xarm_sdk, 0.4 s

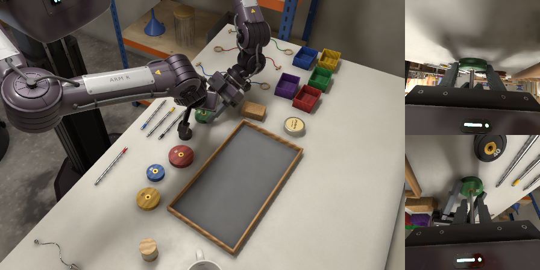R 424 124 856, -20 53 -82, -93 -35 0, 20. L 423 132 819, -28 -75 -60, 94 -34 0, 54. Camera 846 -446 1571, -38 51 -77, 81 59 0
right.set_servo_cartesian([423.7, 124.5, 856.3, 179.8, 34.9, -69.3])
right.set_gripper_position(153)
left.set_servo_cartesian([423.4, 131.7, 818.7, -179.7, 53.2, 70.1])
left.set_gripper_position(418)

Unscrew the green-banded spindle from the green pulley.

right.set_servo_cartesian([418.1, 127.1, 857.5, 179.7, 34.6, -121.4])
left.set_servo_cartesian([422.8, 133.0, 818.8, -179.7, 53.2, 70.1])
left.set_gripper_position(344)
